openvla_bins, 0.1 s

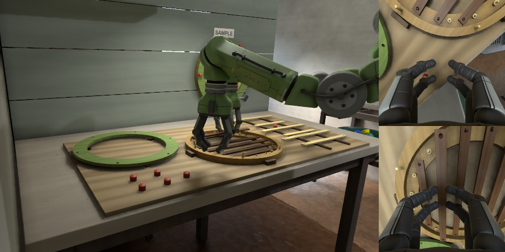R 144 17 1109, -3 97 25, 53 23 -82, 12, tips 18 -14 146, 18 15 146, -18 14 146, -18 -14 146. L 68 56 816, -3 97 25, 95 10 -30, 24, tips 18 20 147, 18 -20 146, -18 -19 146, -18 20 146. Base. Camera 350, 3 -97 -25

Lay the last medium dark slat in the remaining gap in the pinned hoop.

128 133 129 128 128 128 0 128 128 128 128 128 128 128 128 128 128 128 128 128 128 128 128 128 128 48 128 128 128 128 128 128 128 128 128 128 128 128 128 128 128
